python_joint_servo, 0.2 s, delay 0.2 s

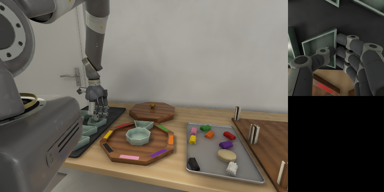R joints 20 55 30 95 -51 48 32, 640 17 860, 0 0 -100, 96 -26 0, 0, tips 0 -13 176, 30 8 178, 0 9 177, -30 10 178. Torso joints 833. Base. Camera -155 -222 1193, 96 -1 -27, -2 -100 -2
arm.servo_j([0.355, 0.959, 0.523, 1.656, -0.890, 0.829, 0.556])
arm.gripper.move(0.000)
arm.move_thumb(0.000, -0.013, 0.176)
arm.move_index(0.030, 0.008, 0.178)
arm.move_middle(0.000, 0.009, 0.177)
arm.move_ring(-0.030, 0.010, 0.178)
torso.move(0.833)
base.move(0.000, 0.000, 0.000)

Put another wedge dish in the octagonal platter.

arm.servo_j([0.364, 0.937, 0.532, 1.665, -0.884, 0.844, 0.535])
arm.move_thumb(0.000, 0.014, 0.161)
arm.move_index(0.030, -0.006, 0.172)
arm.move_middle(0.000, -0.004, 0.171)
arm.move_ring(-0.030, -0.004, 0.172)
